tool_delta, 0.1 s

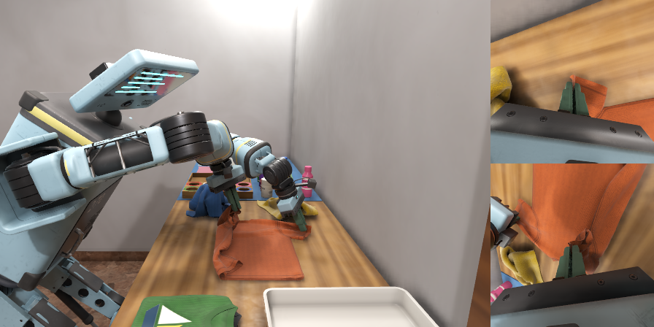R -23 362 991, 34 94 2, -82 31 -48, 3. L 198 433 1004, 44 90 2, -42 22 -88, 2. Base. Camera 455, 0 22 98, 100 -2 0

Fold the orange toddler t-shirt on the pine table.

R503494518507497487499 L500500500500500500498 B500500500
